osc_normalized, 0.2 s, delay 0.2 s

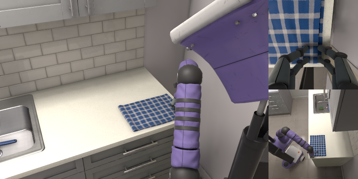R 49 -540 928, 0 0 -100, -85 -52 -1, 24, tips 18 -20 147, 18 20 147, -18 20 147, -18 -19 147. Camera 168 629 1860, 10 -82 -57, -99 -12 0

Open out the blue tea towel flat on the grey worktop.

[0.096, -0.176, 0.065, 0.000, 0.000, 0.007, 0.62, 0.000, 0.000, 0.000, 0.000, 0.000, 0.000, 0.000, 0.000, 0.000, 0.000, -0.006, -0.006]
